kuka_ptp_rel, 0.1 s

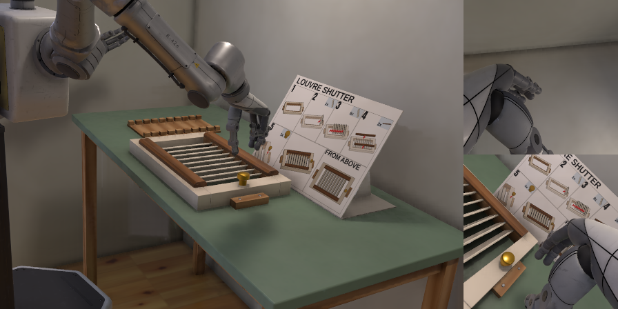R joints 48 142 -99 116 -7 24 100, 300 -632 167, 1 0 -100, 100 5 1, 54, tips 13 16 134, 26 86 135, 7 86 135, -11 44 70. L joints -5 31 13 127 -114 11 -89, 516 282 299, 47 -69 56, -85 -52 8, 104, tips 9 10 133, 25 -112 135, 6 -113 135, -11 -113 131. Torso joints 613. Base. Camera -582 -1493 577, 66 67 -33, 73 -68 8

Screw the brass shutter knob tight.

R: PTP_REL {A1 0.05, A2 0.26, A3 -0.14, A4 -0.20, A5 0.11, A6 0.44, A7 -0.25}
R: GRIP(53.3)
